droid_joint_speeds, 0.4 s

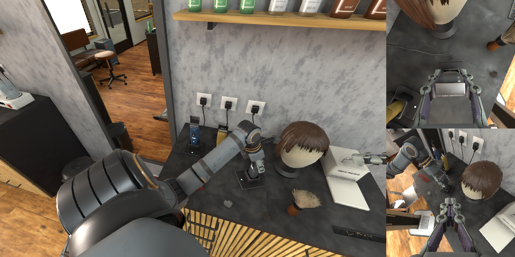R joints 74 -7 30 48 -103 112, 651 26 334, -15 74 -66, 98 3 -19, 0. L joints 15 15 101 25 -92 -21, 566 245 125, 38 -18 -91, -43 -90 -1, 43. Torso joints 850. Camera 105 69 710, 42 60 -68, 82 -58 0

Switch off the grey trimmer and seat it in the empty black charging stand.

[0.00, 0.00, 0.00, 0.00, 0.00, 0.00, 1.00, -0.03, -0.01, -0.04, -0.01, 0.07, -0.03, 0.68, 0.000]
